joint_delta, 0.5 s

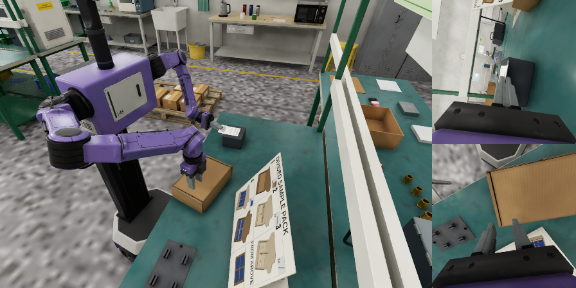R joints 101 31 68 95 -56 -87 91, 511 -106 153, -1 0 -100, 8 100 0, 36. L joints 111 107 6 122 -109 55 45, 383 352 80, 98 -16 -12, -13 -2 -99, 0. Torso joints 797. Base. Camera 861 -582 820, -37 68 -63, 88 47 0

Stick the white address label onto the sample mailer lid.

R500499500498501499499500 L330578689592507423510499 B500500500
